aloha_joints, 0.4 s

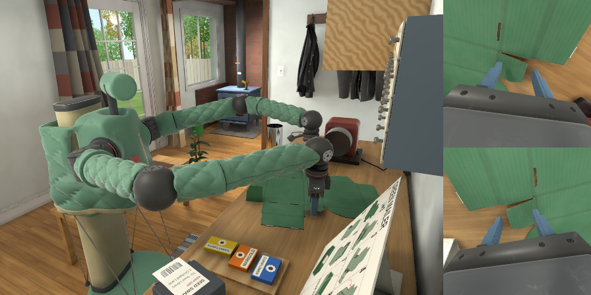R joints 101 37 -97 76 -77 88 -142, 925 -231 36, 0 10 -100, -1 99 10, 62. L joints 103 27 -99 76 -74 85 -132, 918 93 37, 1 -11 -99, -1 99 -11, 62. Torso joints 483. Base. Camera 852 -1141 570, -24 91 -34, 97 25 -4
[1.789, 0.474, -1.731, 1.318, -1.298, 1.484, -2.304, 0.56, 1.767, 0.643, -1.698, 1.327, -1.336, 1.538, -2.477, 0.56, 0.483, 0.000, 0.000, 0.000]

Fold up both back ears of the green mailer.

[1.771, 0.458, -1.710, 1.315, -1.294, 1.459, -2.289, 0.56, 1.751, 0.629, -1.677, 1.331, -1.322, 1.522, -2.458, 0.56, 0.483, 0.000, 0.000, 0.000]
